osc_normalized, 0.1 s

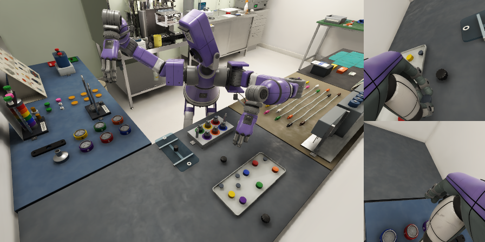R 402 -418 307, 0 0 -100, 100 0 0, 96, tips 15 -12 123, 21 106 124, 4 106 125, -13 107 122. L 562 130 77, 0 0 -100, -93 38 0, 10, tips 15 -35 123, 24 -60 125, 6 -59 124, -10 -42 56. Base. Camera 1146 -97 672, -77 -3 -64, -5 100 1

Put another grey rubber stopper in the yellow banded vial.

[0.000, 0.000, 0.000, 0.000, 0.000, 0.000, -1.00, 0.000, 0.000, 0.000, 0.000, 0.000, 0.000, 0.000, 0.000, 0.000, 0.000, 0.000, 0.000, -0.124, -0.102, 0.022, 0.000, 0.002, 0.019, 1.00, 0.000, 0.000, 0.000, 0.000, 0.000, 0.000, 0.000, 0.000, 0.000, 0.000, 0.000, 0.000, 0.000, 0.000, 0.000]
